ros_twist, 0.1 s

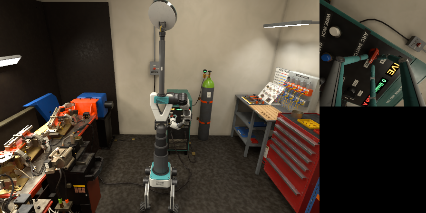R 779 -125 726, 100 3 0, 0 0 100, 33, tips 0 -24 199, 18 12 199, -20 11 200. Base. Camera -1671 -94 1830, 93 6 -36, 7 -100 0

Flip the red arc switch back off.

twist: {linear: {x: 0.000, y: 0.000, z: 0.000}, angular: {x: 0.00, y: 0.00, z: 0.00}}
gripper: {position: 0.035}
thumb: {thumb_x: 0.000, thumb_y: 0.000, thumb_z: 0.000}
index: {index_x: 0.015, index_y: -0.005, index_z: 0.000}
middle: {middle_x: 0.000, middle_y: 0.000, middle_z: 0.000}
cmd_vel: {linear: {x: 0.000, y: 0.000}, angular: {z: 0.00}}
